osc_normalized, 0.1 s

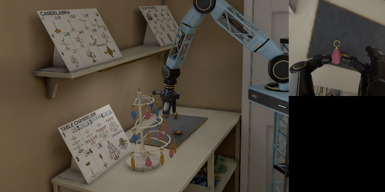R 494 -477 147, 9 -11 -99, -53 -85 4, 22, tips 0 -26 158, 30 96 176, 0 19 160, -30 103 173. Base. Camera 1190 1319 788, -29 -92 -26, -95 31 -5

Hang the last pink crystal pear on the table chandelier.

[0.022, 0.143, 0.087, -0.022, -0.043, 0.038, 0.91, 0.000, 0.007, 0.001, 0.000, 0.000, 0.000, 0.000, -0.007, 0.001, 0.000, 0.000, 0.000, 0.000, 0.000, 0.000]
